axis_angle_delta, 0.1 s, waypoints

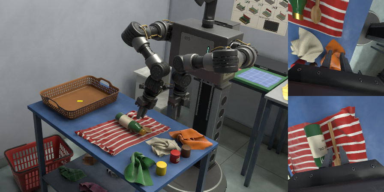R 489 -52 55, 14 -23 -96, -98 7 -16, 21. L 410 121 107, 0 0 -100, -100 4 0, 26. Base. Camera 1591 918 947, -67 -58 -47, -68 73 7

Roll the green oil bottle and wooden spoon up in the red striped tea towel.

right position: -2.0 -3.2 0.9; rotation: 0.66 0.74 0.11 6.4; gripper: 2.6
left position: 0.4 -1.7 -1.4
base: 0.0 0.0 -0.1
